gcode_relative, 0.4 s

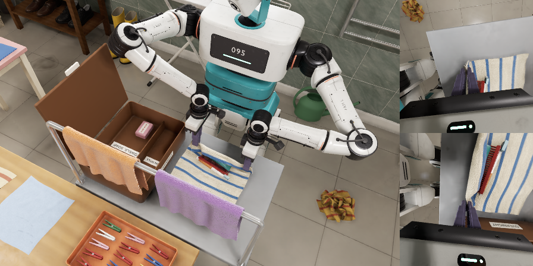R 296 -71 47, 6 0 -100, 100 -1 6, 6. L 309 156 47, 5 0 -100, 100 0 5, 8. Base. Camera 967 229 1066, -56 -24 -79, -44 90 4

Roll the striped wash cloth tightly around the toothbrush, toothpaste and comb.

T1 G91 G1 X9.6 Y-1.6 Z16.7 A-0.2 B2.6 C0.2 S0.0
T2 G91 G1 X14.4 Y1.4 Z17.0 A0.0 B2.6 C0.0 S6.7
